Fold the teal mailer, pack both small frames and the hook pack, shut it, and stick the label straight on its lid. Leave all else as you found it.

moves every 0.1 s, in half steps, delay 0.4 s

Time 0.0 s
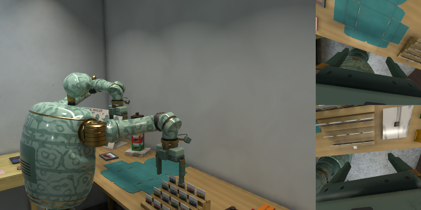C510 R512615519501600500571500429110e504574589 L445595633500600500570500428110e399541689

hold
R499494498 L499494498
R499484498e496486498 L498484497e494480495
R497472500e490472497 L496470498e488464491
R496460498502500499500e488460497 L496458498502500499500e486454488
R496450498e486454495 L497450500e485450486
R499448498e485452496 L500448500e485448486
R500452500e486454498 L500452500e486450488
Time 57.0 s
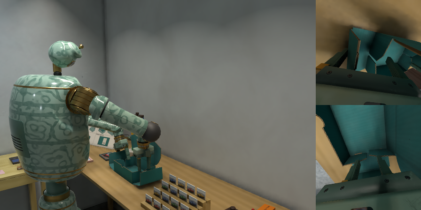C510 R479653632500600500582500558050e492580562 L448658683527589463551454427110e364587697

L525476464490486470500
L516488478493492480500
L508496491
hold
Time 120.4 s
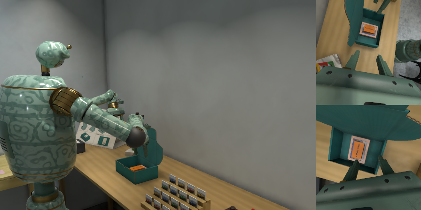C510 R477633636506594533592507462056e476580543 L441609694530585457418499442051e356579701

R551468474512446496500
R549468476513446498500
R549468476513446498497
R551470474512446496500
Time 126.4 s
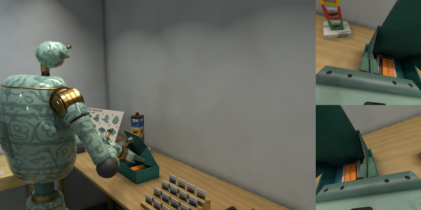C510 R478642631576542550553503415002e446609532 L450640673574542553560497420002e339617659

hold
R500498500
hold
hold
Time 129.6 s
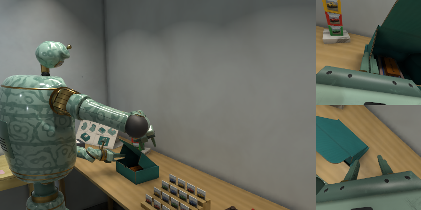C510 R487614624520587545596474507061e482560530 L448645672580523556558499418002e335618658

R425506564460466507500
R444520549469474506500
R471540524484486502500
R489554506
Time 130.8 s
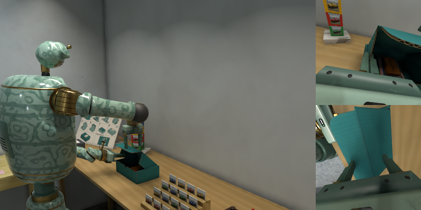C510 R463628646499600499581501558080e477563576 L448645672579522557558500419002e335618658

R511506504523502470500
R512502506523500470490
R512500506521500472488
R512498506521502472490
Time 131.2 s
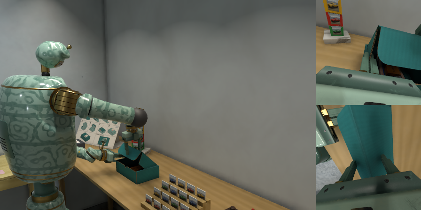C510 R464634647509599505581490558061e477567574 L448645672579522557558500419002e335618658

R513496508523502470488
R509496506518500477484
hold
hold
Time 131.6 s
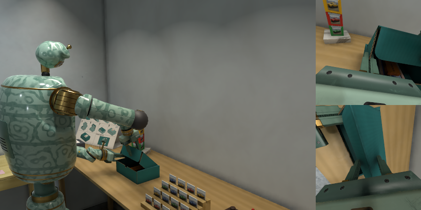C510 R466635648529594520576465555041e477569571 L448645672579523557558500419002e335618658

hold
hold
hold
L499500498499502498511
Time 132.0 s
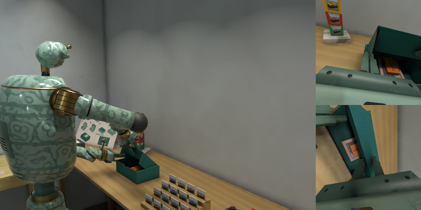C510 R468634649541587529570450551026e477570570 L448645672579523556558499419002e335618658

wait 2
L500498500
R500500500 L480494490500500500503
L444484472
R499506498505500494500 L418480477502500499512
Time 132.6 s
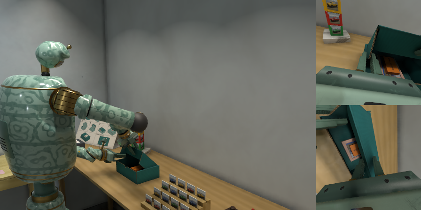C510 R468634649541587529570450551026e477570570 L448645672580523556558499418013e335618658

R494514495512498483500 L408482507
R490524490518498477500 L408490531508504504500e412476543
R487530490519498476500 L410496543520508510500e417464560
R488532491518500474500 L409498546529510516500e420456560
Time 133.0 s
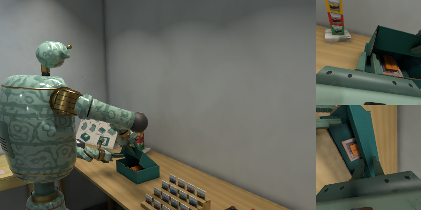C510 R468634649541586529570449550026e477571570 L440643668580523556557499418028e325618657

R488532491518500474500 L409500546533512518500
R491532492521500474500 L412500546535514516500
R492532493521500474500 L411502544535514516500
R492526493507500490500 L411502544533512518500
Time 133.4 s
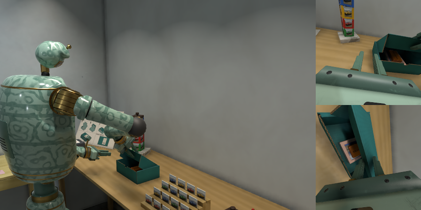C510 R466639647554574540559432544026e474579567 L420641675581522555554510416028e306611668

R492514493486500518500 L411502544533512518500e448430547
R492506493472500539503e525460506 L411500544535514516500
R494500495466500545500 L411500544536514518500
R492498493466500545504 L411502544534512519500
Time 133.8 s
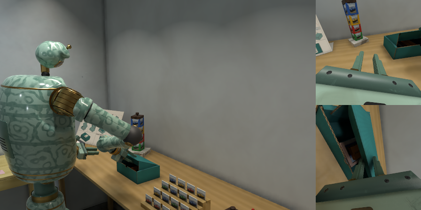C510 R464645646567556549545417533026e469587566 L400642684584519551542538417028e291598679

R490498493468500544500 L412504543533512518500
R486502491468500541509 L412502543533514518500
R480510487473500538500 L411502544533514518500
R480518487482500526523 L412504546532512516500
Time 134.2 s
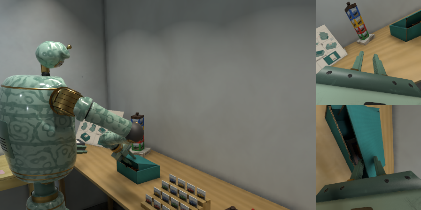C510 R462646645548580536564440548034e474578568 L380642694586518547526563427028e281581687

R484526489 L416504551532512516500
R488530491500500500511 L419504556531510514500
R492530493502500496500 L424504562528510514500
R495528496502500496504 L429506568524508512500
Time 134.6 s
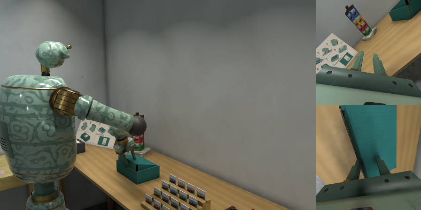C510 R459647643522596517577472557058e475575570 L361643704589519543510582444028e277569691

R498526497 L434506575521508512500
R498520497 L438508577518508511500
R498510497500500500500 L440508580518506511500
R499484498 L440508580519506508497
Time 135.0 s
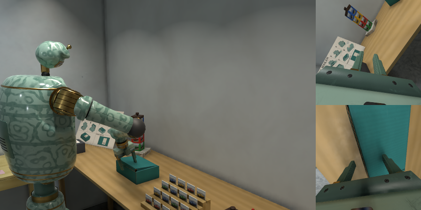C510 R457653641522596516577472557083e474578569 L343645717590519539496593464028e276563693

R499448498 L442506579519506508500
R514424499504498502486 L454506559513504508500
R538430497512496506500 L479502528506500505500
R561446494518494511464 L495500506
